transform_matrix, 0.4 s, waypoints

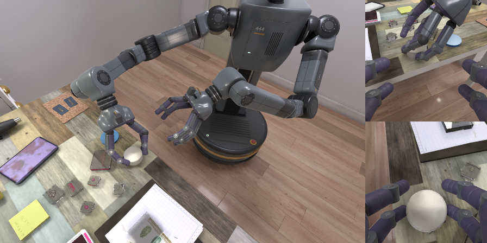R 716 -460 40, 47 48 -74, 71 -70 0, 47, tips 22 -33 176, 22 33 176, -22 39 177, -22 -38 177. L 606 -362 84, 46 -73 -50, -84 -54 0, 108, tips 22 63 176, 22 -64 176, -22 -63 176, -22 63 176. Camera 1015 -267 609, -64 -7 -77, -15 99 4
right matrix: 0.522 0.713 0.468 0.716 0.528 -0.701 0.480 -0.460 0.670 -0.003 -0.742 0.040; gripper: 0.047; thumb: 0.022 -0.033 0.176; index: 0.022 0.033 0.176; middle: -0.022 0.039 0.177; ring: -0.022 -0.038 0.177
left matrix: 0.268 -0.845 0.464 0.606 -0.427 -0.535 -0.729 -0.362 0.864 -0.003 -0.504 0.084; gripper: 0.108; thumb: 0.022 0.063 0.176; index: 0.022 -0.064 0.176; middle: -0.022 -0.063 0.176; ring: -0.022 0.063 0.176

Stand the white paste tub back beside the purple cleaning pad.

right matrix: 0.532 0.701 0.475 0.716 0.518 -0.713 0.472 -0.461 0.670 -0.005 -0.743 0.056; thumb: 0.022 -0.034 0.176; middle: -0.022 0.022 0.173; ring: -0.022 -0.023 0.173
left matrix: 0.268 -0.845 0.464 0.606 -0.427 -0.535 -0.728 -0.362 0.864 -0.003 -0.504 0.084
